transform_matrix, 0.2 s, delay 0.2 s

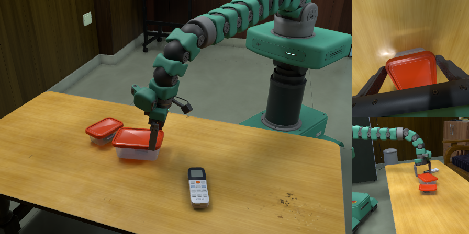R 820 37 68, 11 -12 -99, 76 65 1, 109. Camera 1405 793 680, -58 -65 -49, -75 66 0
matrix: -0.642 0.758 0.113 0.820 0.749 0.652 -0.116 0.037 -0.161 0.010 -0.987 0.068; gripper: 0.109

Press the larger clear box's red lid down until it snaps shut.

matrix: -0.641 0.758 0.121 0.815 0.750 0.652 -0.112 0.042 -0.163 0.019 -0.986 0.082; gripper: 0.110
